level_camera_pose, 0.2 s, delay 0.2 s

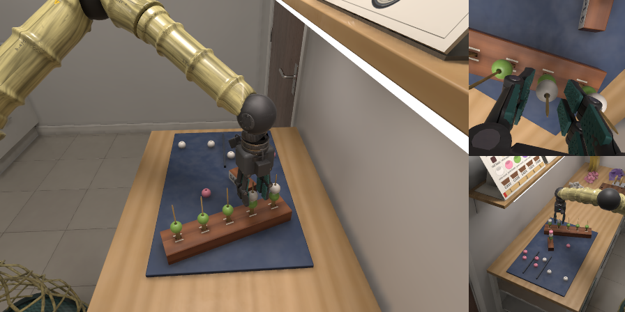R 49 511 531, 1 100 0, 91 0 41, 44. Base. Camera 647, 0 59 80, 100 0 0
R512628383501600500591500541044 B500500500

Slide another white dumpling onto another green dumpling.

R512612385501600500589500545044
